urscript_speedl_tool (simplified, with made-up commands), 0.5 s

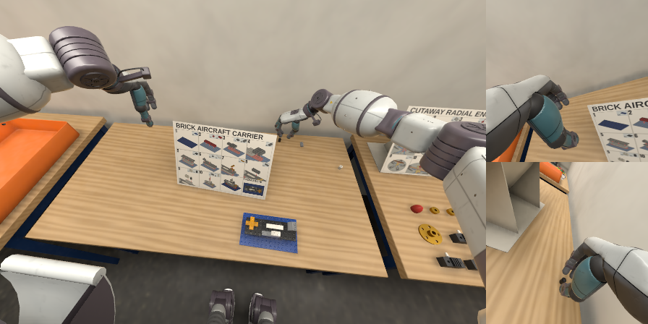R 224 659 647, -1 100 -1, -91 0 41, 22, tips 21 37 153, 30 79 154, 6 79 154. L -321 383 481, 0 100 0, 24 0 -97, 69, tips 21 -13 153, 30 -103 155, 6 -102 154. Base. Camera 733, 0 82 58, 100 0 0

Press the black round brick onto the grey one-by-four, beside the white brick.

right: speedl(in_tool([-0.027, 0.025, 0.041, 0.01, 0.00, 0.05]), a=5)
right: rq_move(208)
right: set_thumb([0.000, 0.000, 0.000])
right: set_index([0.000, 0.000, 0.000])
right: set_middle([0.000, 0.000, 0.000])
left: speedl(in_tool([0.000, 0.000, 0.000, 0.00, 0.00, 0.00]), a=5)
left: rq_move(109)
left: set_thumb([0.000, 0.000, 0.000])
left: set_index([0.000, 0.000, 0.000])
left: set_middle([0.000, 0.000, 0.000])
set_base([0.000, 0.000, 0.000])
